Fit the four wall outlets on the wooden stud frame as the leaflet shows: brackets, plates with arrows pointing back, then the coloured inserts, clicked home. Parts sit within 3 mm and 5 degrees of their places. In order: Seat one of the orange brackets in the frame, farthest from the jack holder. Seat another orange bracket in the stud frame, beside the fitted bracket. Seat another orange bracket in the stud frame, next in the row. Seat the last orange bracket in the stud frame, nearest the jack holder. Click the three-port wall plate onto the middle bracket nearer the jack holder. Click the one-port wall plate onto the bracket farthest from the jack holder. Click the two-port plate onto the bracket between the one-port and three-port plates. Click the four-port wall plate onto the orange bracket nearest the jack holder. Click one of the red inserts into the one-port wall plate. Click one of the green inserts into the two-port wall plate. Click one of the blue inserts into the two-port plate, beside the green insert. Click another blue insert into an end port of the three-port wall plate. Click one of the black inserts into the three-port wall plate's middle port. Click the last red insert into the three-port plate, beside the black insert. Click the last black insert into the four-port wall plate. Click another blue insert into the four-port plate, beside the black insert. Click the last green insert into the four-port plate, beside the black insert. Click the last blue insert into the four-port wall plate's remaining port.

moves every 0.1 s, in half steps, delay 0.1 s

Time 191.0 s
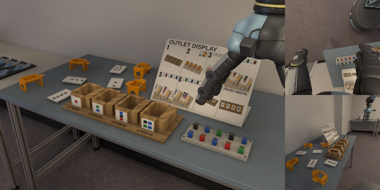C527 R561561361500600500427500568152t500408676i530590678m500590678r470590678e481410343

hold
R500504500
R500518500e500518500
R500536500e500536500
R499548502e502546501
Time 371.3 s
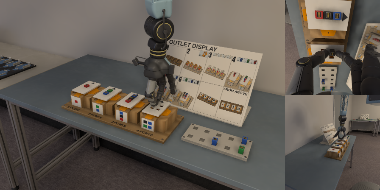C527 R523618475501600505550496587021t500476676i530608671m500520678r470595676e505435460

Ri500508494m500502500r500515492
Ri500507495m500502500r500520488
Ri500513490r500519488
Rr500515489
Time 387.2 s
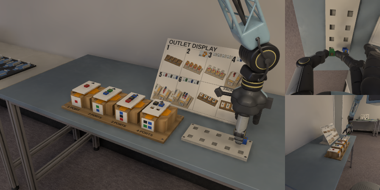C527 R589622424503600505550494586015t500478675i530602673m500516677r470602673e517463413

R408462558
R398472565i500497502r500496501
R394478569
R392478568
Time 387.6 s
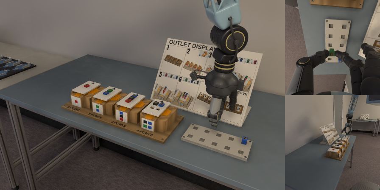C527 R569614437504600505550494586015t500478675i530596676m500516677r470595676e515444421

R392478568
R392478568
R392480568
R392480568
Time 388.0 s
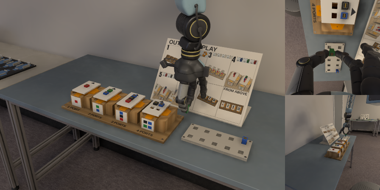C527 R546609452504600505550494586015t500478675i530595677m500516677r470594676e510432434

R398484565
R408490558
R425496546
R449500533
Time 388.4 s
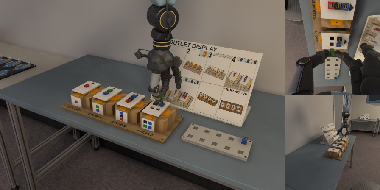C527 R524607465503600505550494586015t500478675i530595677m500516677r470594676e505424450

R474502518
R490502506
hold
R500500500
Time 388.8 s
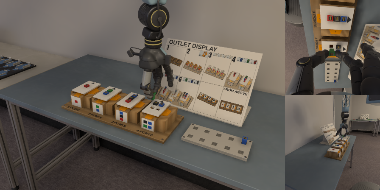C527 R519607469503600505550495586015t500478675i530595677m500516677r470594676e502423456

hold
hold
hold
R500518500
R500536500
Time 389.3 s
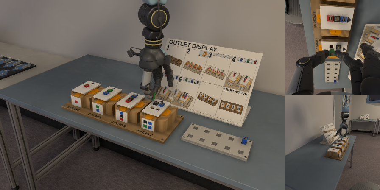C527 R519607469503600505550495586015t500478675i530595677m500516677r470594676e502424456

R500540500
R502532501
R500522500
R498516499
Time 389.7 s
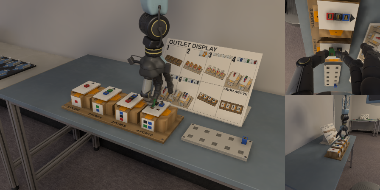C527 R520615469502600505550495586015t500478675i530595677m500516677r470594676e505431457

R500510500
R500506500
hold
hold
